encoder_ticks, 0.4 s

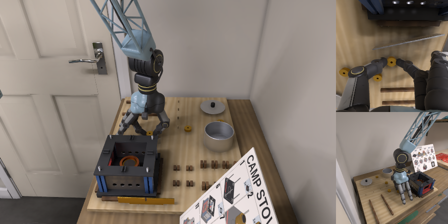R joints 1 51 30 110 -44 32 -111, 619 233 39, -3 0 -100, -99 17 3, 21, tips 0 -24 175, 30 108 170, 0 20 177, -30 108 170. Torso joints 588. Base. Camera 646 -483 634, 5 81 -58, 100 -7 -2
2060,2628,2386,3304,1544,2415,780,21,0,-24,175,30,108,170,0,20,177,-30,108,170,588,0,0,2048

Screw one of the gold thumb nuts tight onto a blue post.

2086,2586,2413,3330,1565,2435,765,6,0,-17,172,30,105,172,0,8,173,-30,98,175,588,0,0,2048
